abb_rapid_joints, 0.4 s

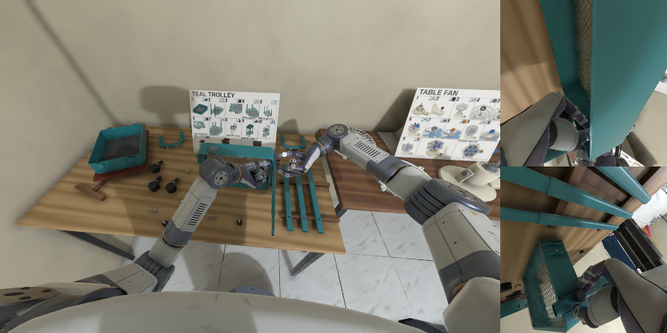R joints 63 34 -72 64 137 -88 140, 554 -70 158, 2 100 0, -78 2 -63, 27, tips 15 26 124, 23 68 126, 6 68 125, -10 39 64, -22 40 58. L joints 15 11 -26 114 38 -69 154, 540 -26 155, 52 -85 6, -11 0 99, 0, tips 15 -41 124, 18 -53 125, 7 -45 62, -10 -44 55, -22 -42 50. Torso joints 631. Base. Head 5 49. Camera 128 6 619, 65 5 -76, 8 -100 0
T_ROB_R: MoveAbsJ [63.1,33.9,-71.9,64.2,137.0,-88.0,140.0], vmax, fine, tool0;
T_ROB_R: g_MoveTo 26.9;
T_ROB_R: Set_thumb [15.0,25.8,124.5];
T_ROB_R: Set_index [23.3,67.5,125.6];
T_ROB_R: Set_middle [6.5,67.9,125.2];
T_ROB_R: Set_ring [-9.9,39.3,64.2];
T_ROB_R: Set_little [-21.9,39.6,58.2];
T_ROB_L: MoveAbsJ [15.2,10.6,-25.5,114.1,38.0,-68.8,154.3], vmax, fine, tool0;
T_ROB_L: g_MoveTo 0.0;
T_ROB_L: Set_thumb [15.2,-41.2,124.0];
T_ROB_L: Set_index [18.3,-53.1,125.2];
T_ROB_L: Set_middle [6.7,-45.4,61.7];
T_ROB_L: Set_ring [-10.4,-43.6,55.3];
T_ROB_L: Set_little [-22.1,-42.3,50.4];
Set_torso [630.9];
Set_base [0.0,0.0,0.0];
Set_head [4.7,49.2];

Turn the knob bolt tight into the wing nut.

T_ROB_R: MoveAbsJ [58.6,45.3,-69.0,88.3,117.5,-60.3,119.2], vmax, fine, tool0;
T_ROB_R: g_MoveTo 27.3;
T_ROB_R: Set_thumb [15.0,26.0,124.5];
T_ROB_R: Set_middle [6.7,68.0,125.2];
T_ROB_R: Set_ring [-9.9,40.3,65.2];
T_ROB_R: Set_little [-21.5,39.2,59.1];
T_ROB_L: MoveAbsJ [15.2,10.6,-25.5,113.9,38.0,-68.7,154.3], vmax, fine, tool0;
T_ROB_L: g_MoveTo 0.2;
T_ROB_L: Set_thumb [18.3,-56.3,118.0];
T_ROB_L: Set_index [19.1,-36.9,118.3];
T_ROB_L: Set_middle [6.6,-44.6,62.4];
T_ROB_L: Set_ring [-10.4,-43.6,56.0];
T_ROB_L: Set_little [-22.1,-41.6,51.2];
Set_base [0.0,-0.1,0.0];
